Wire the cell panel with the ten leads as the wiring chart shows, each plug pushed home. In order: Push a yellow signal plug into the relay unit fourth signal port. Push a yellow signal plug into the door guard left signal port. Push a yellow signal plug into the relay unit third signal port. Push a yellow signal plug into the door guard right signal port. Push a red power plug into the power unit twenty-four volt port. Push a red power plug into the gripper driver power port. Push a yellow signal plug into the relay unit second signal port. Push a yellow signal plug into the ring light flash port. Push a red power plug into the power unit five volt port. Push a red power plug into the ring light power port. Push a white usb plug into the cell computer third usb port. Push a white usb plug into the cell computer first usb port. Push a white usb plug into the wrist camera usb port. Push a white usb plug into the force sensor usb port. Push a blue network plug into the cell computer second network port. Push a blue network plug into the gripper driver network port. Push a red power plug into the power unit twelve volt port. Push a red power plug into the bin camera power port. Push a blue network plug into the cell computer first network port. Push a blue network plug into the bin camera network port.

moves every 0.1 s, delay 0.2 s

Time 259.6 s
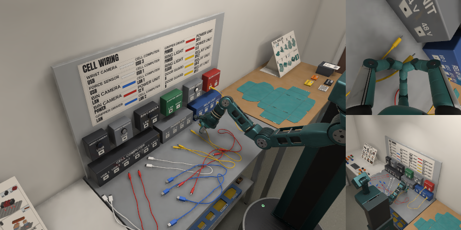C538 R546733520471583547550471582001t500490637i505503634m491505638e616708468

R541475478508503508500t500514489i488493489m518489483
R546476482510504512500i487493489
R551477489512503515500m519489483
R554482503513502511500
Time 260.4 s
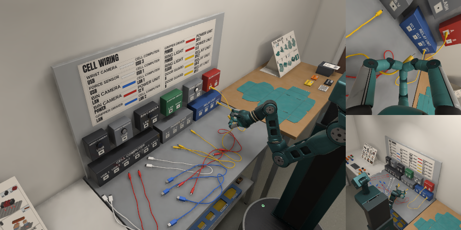C538 R585715516457557570560460569000t500490637i505503634m492505638e641729458

R511518553509499480500
R496525553503497477500
R484528549496495476500
R479526543493494479500
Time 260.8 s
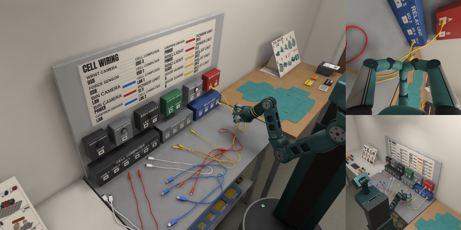C538 R594721538469554579547437561000t500490637i505503634m492505638e644727463

R479522537492494483500
R480520533491495486500
R480516529494497492500
R479511526499499497500
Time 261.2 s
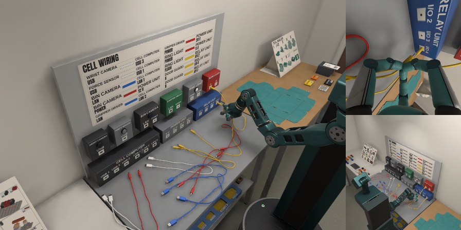C538 R586732556481568571522433571000t500490637i505503634m492505638e633714477

R482506520
R487502513
R493501506
Rt500513490i488493490m518490484
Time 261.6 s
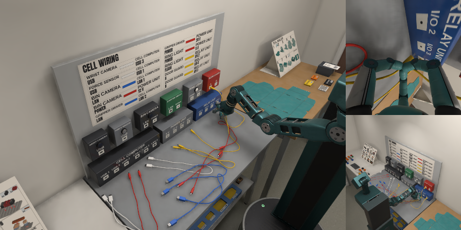C538 R578737566484571568517434573000t500490637i505503634m492505638e627699485

Rt500510493i491495494m514492488
hold
hold
Ri491495493
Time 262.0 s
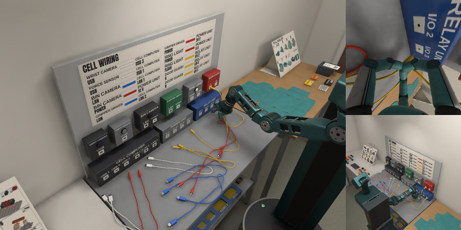C538 R577737567483571568517434573000t500490637i505503634m492505638e625697486

R498499501500499500500
R494499504499497499500
R493499506499497499500
R494499506t500511492m515491487
R495500505
